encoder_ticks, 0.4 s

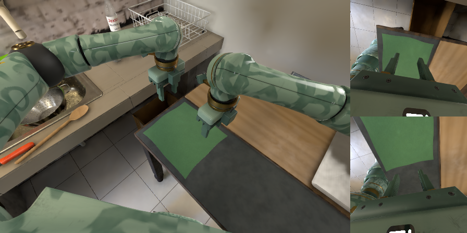R joints 79 20 -81 107 116 -121 73, 408 -42 936, -1 -1 -100, 80 -60 0, 50. L joints 84 26 -81 87 115 -113 150, 521 124 937, -1 1 -100, 81 -59 -1, 49. Torso joints 328. Base. Head 12 55. Camera 141 15 1353, 56 12 -82, 21 -98 0
2944,2279,1129,3269,3371,669,2877,50,3000,2349,1123,3038,3357,760,3758,49,328,0,0,2048,2186,2673

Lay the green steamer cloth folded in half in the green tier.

2831,2270,1120,3235,3219,720,2809,50,2900,2341,1136,3009,3229,829,3706,49,327,0,0,2048,2188,2672
